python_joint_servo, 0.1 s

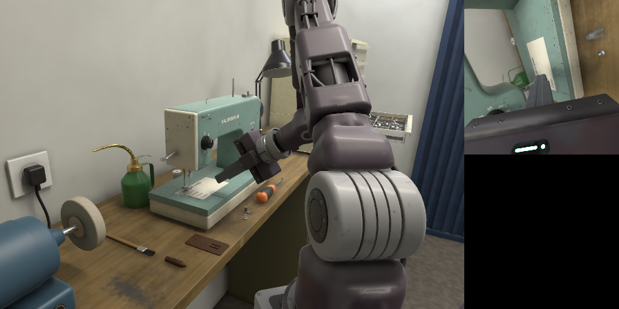R joints 10 44 -15 108 95 54 -51, 586 13 109, 58 53 -61, -46 -40 -79, 0. Camera -117 195 406, 91 -27 -31, -27 -96 3
arm.servo_j([0.181, 0.764, -0.263, 1.889, 1.665, 0.946, -0.888])
arm.gripper.move(0.000)

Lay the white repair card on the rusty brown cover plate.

arm.servo_j([0.165, 0.868, -0.264, 1.630, 1.529, 0.941, -0.681])
